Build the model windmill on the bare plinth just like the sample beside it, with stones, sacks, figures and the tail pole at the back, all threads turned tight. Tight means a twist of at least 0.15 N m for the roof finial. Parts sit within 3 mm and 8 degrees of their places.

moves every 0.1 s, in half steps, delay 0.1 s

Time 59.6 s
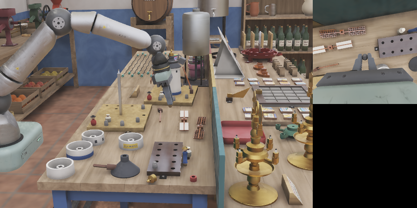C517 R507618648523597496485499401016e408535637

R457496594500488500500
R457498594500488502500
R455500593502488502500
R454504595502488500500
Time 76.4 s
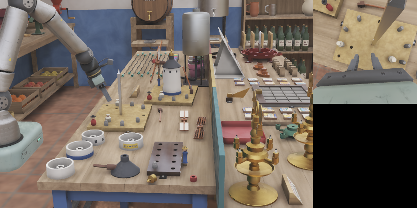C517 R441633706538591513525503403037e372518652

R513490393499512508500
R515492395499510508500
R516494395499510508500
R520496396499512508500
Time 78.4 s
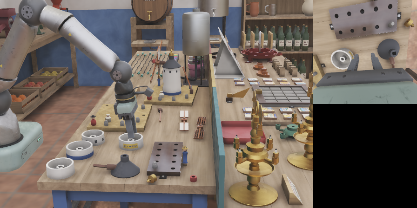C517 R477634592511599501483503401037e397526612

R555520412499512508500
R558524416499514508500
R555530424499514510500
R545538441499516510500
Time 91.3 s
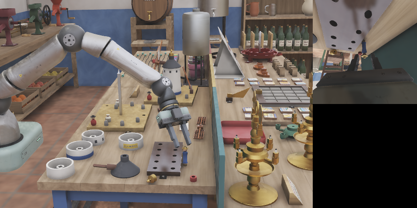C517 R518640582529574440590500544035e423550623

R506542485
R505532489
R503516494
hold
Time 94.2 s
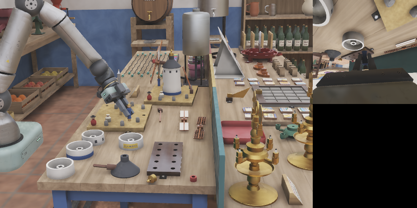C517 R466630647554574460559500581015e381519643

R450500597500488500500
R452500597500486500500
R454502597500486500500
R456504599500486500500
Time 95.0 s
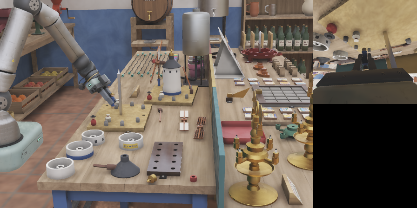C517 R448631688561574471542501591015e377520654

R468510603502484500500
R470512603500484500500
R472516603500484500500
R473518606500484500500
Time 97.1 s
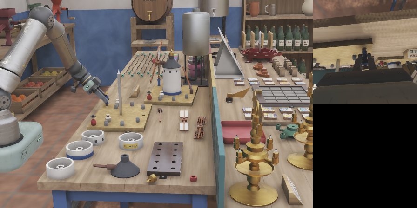C517 R435645739568573494510499600015e381537681

R500510500
R500510500
R500510500
hold
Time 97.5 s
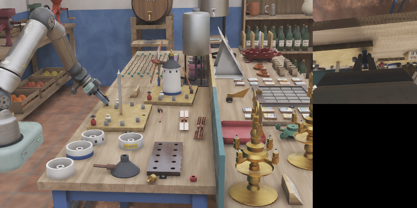C517 R435647739568573494510500599015e382539682

hold
R500502500500500500514
hold
hold
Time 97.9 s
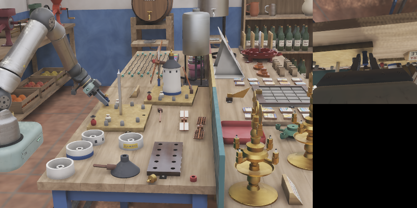C517 R435648739568573494510499600030e382539682

hold
R496494500
R475472503
R455448503500502500500
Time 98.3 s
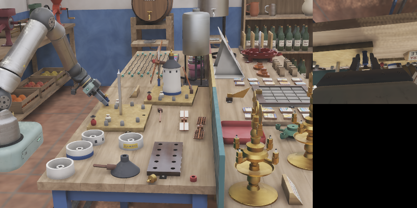C517 R435647739568573493510500599029e382539682

R453444488500514500500
R464452467498528500500
R475462443498534500500
R486468418500536500540
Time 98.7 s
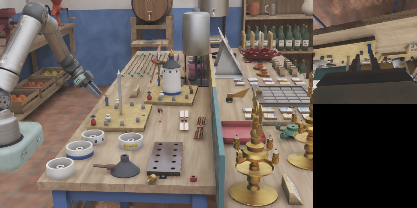C517 R425635735566573484523500597029e376533678

R494474399500538500540
R497480391500538500540
R499484387500536502540
R500488383498534502540
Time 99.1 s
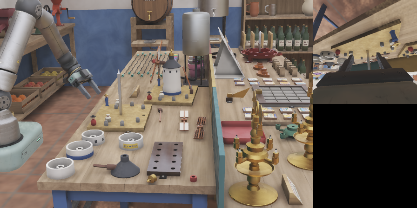C517 R424630709558574465552499585069e372524666

R502490383498534500500
R502494385500532500500
R501496387500532500500
R501498387498532500500
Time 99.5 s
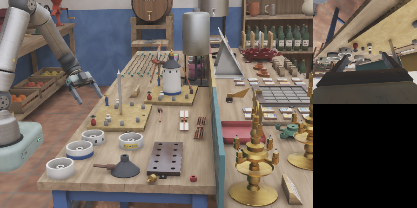C517 R424628687549574453569500572110e371520658

R501502387498530500500
R501504387500530500500
R501506389500532500500
R501508387498532502500
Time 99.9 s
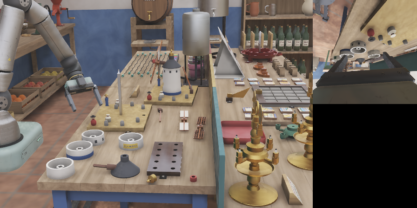C517 R424629659535573442586500551109e369516648

R501512389498532502500
R499514389500532500500
R499518391500532500500
R499522393500534500500
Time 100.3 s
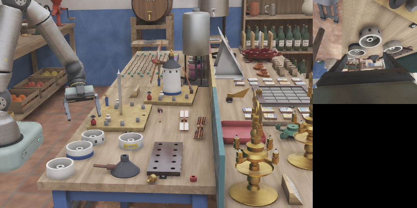C517 R424632634519573435596500529109e371515642

R498528399498536500500
R497532405498536500500
R495538423500536500500
R495540443500534500500
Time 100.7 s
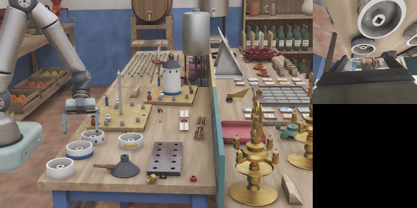C517 R423638615503573432600501505109e377517640

R496526469500520500500
hold
hold
hold
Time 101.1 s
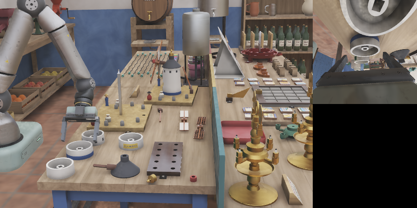C517 R423643610494573432600501492109e385520640

hold
hold
R498492500500516500500
R496486500500532500500
R496484500500536500500
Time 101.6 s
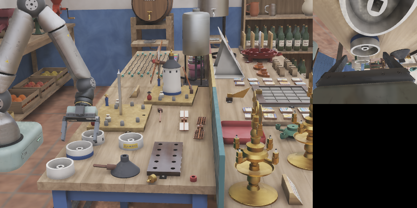C517 R422641610489573433599500484109e385520640

R496484498500536500500
R497484496500536500500
R498486496500536500500
R498488498498538500500e514506500
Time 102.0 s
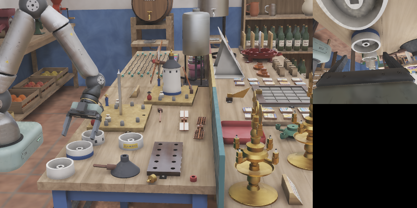C517 R422639609473573437592500461109e387521638

R498488498498538500500e514508500
R498490498500536500500e515506494
R498490496500536500500
R498492496500536500500
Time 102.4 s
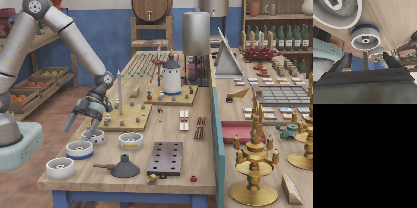C517 R421636609457573447578500437109e390522637

R500494496500536500500
R500496496500536500500
R500498496500536500500
R500498496500536500500
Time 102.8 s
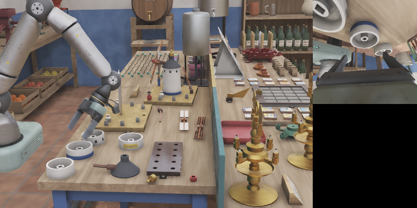C517 R421634608444573461557500418109e394524635

R502500498500536500500
R502502498500536500500
R504504497500536500500
R502504496500536500500
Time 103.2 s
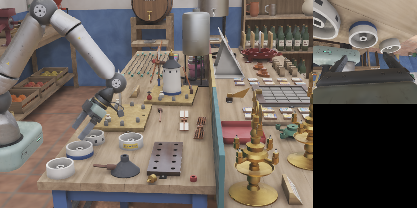C517 R422634608436573478532500405109e398526632

R502506498500536498500
R502508500500536500500
R504510498500536500500
R504510498500536500500
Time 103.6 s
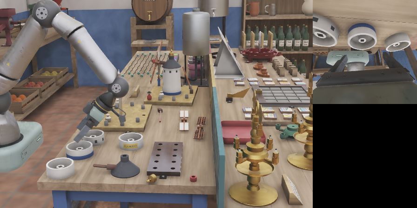C517 R422636607432573496505499400109e401528628

R502512500500536500500
R504514500500536500500
R504514500500536498500
R504514500500536498500
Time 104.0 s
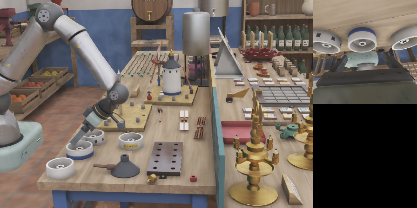C517 R423638607434573515477499403109e404531624

R504516502502536500500
R503516504502536500500
R502514504500534500500
R500508502500520500500
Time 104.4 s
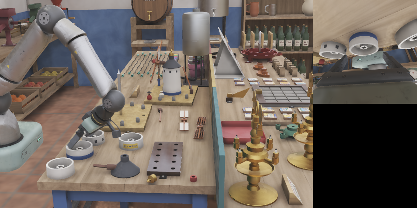C517 R424642608440573533452500413109e406532620

R500504500500506500500
hold
hold
R496512503
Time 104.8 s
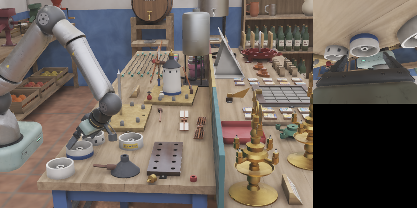C517 R424643608444573538444500417109e406532618

R491524507
R489532507
R489534507e515514506
R491530507e515514506
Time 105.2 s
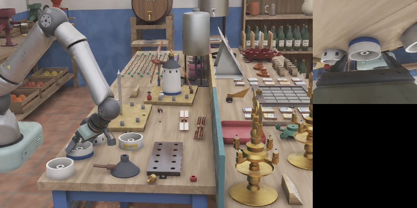C517 R422648609444573538444500417109e408534618

R493522505
R496510502
hold
R500500500
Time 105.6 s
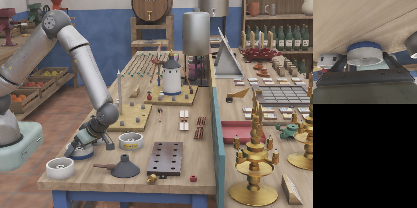C517 R421652610444573538444500417109e411536619

R500500500500500500460
R500500500500500500460
R500500500500500500460
R500500500500500500490
R500500500500500500490
R500500500500500500490
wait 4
R507470505
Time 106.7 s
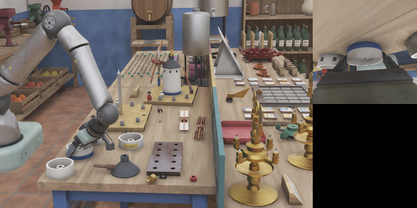C517 R421652610444573538444500417097e411536619

R519438512
R535424526
R550424540
R554426551
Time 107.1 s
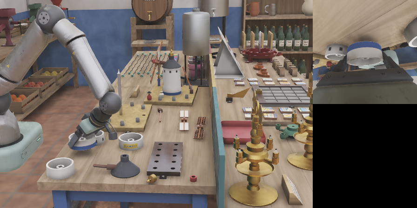C517 R425641613444574538444500417097e405531621

R554428557
R553430563
R549432566
R544434568
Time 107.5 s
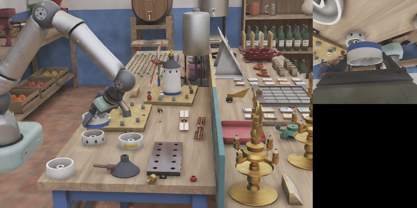C517 R437625625444574538444500417097e401528626

R542434571
R539436577
R537438579
R533442580502502500500
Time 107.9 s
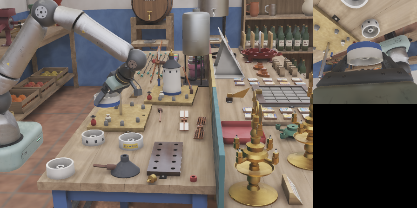C517 R446611641444574538444500417097e399527631

R528444584
R526446586
R521448591e504508535
R517452595
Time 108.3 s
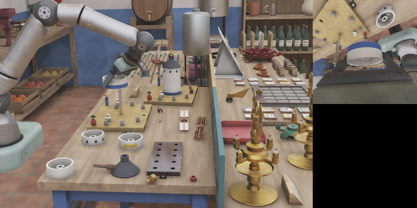C517 R453598659444573538443500418097e400528636

R511458596
R507466597
R500474603
R492486604
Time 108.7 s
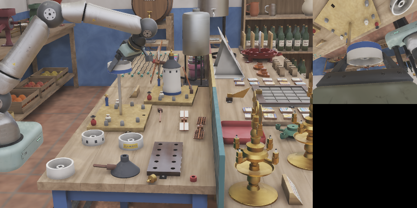C517 R456589681444573538444500417097e401530644

R484500599
R483520578
R484532552
R491524525
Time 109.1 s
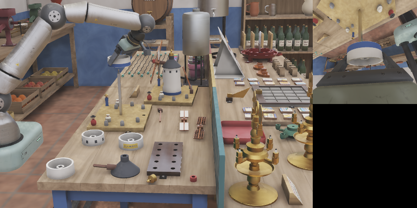C517 R453589702444573538444500417097e401533651

hold
hold
hold
R500500500
R502504498
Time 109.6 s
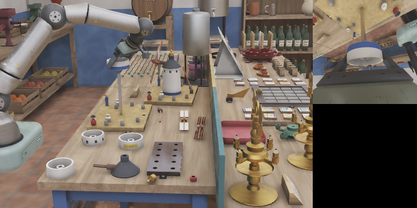C517 R452592705444573539443500418097e401533652

R502506498498500500500
R500508498
R500508500
R500510500
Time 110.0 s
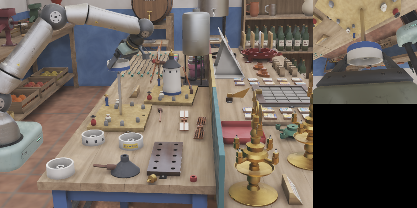C517 R452593705444574538443500418097e401533652

R500510500
R500510500
R500510500
R500510500
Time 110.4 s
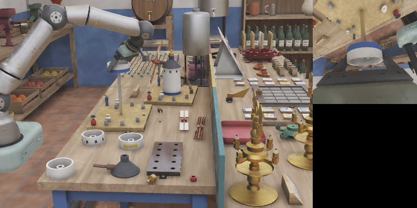C517 R452596705444574538443500418097e401534653

R500510500
R500510500
R500508500
R500508500
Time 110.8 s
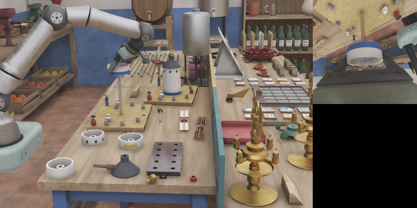C517 R452598705444574538443500418097e402534653

R500510500
R500510500
R500510500
hold
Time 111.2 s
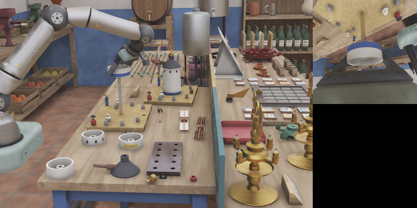C517 R452600705444574538443500418097e402534653

hold
hold
R500520500
R498544500
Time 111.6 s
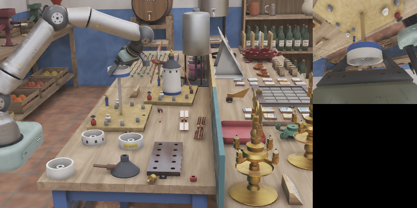C517 R452602705444574538443500418097e403535653

R500560500
R500566500
R500570500e514520514
R500572500e516522516
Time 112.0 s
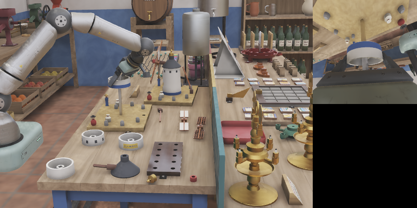C517 R452616705444573538443500418097e406539655

R500572500e519524512
R500572500e521526511
R500572500e521528511
R500570500e521528511
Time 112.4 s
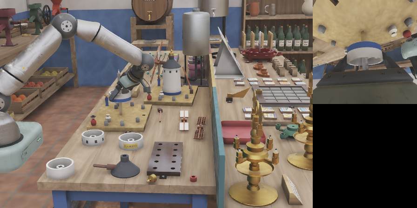C517 R452630705444573538443500418097e409543657

R500564500e521528511
R500556500e517524508
R500544500e515520506
R500534500e511516505
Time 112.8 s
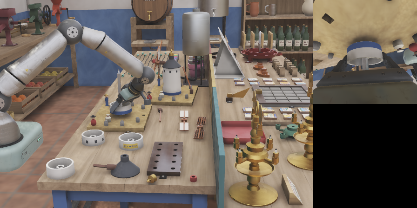C517 R452645705444574538443500418097e414550660

R500518500e506510503
Re502504500
hold
hold
R500500500500500500513
